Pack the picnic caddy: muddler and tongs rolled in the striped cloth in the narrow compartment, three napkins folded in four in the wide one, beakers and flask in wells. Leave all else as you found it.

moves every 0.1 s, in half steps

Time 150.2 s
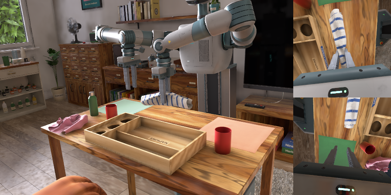C517 R475587572500600500436500423040e441511640 L518597531500600500564500576021e597507488

B505500500
L502502496 B506501500
B508501500
B509501500
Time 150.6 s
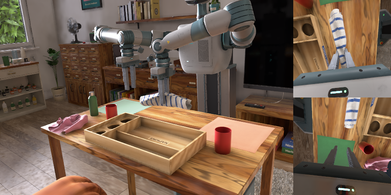C517 R474587570500600500436500423040e440511638 L517597529500600500564499576021e596507486

B510501500
B510501500
B510500500
B510500500
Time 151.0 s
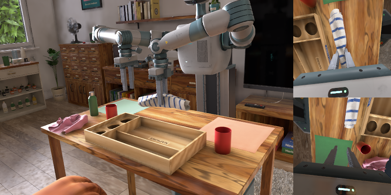C517 R472587566500600500436500423040e438511634 L514597526500600500564499576021e594507482

B510501500
B510501500
B510501500
B509501500
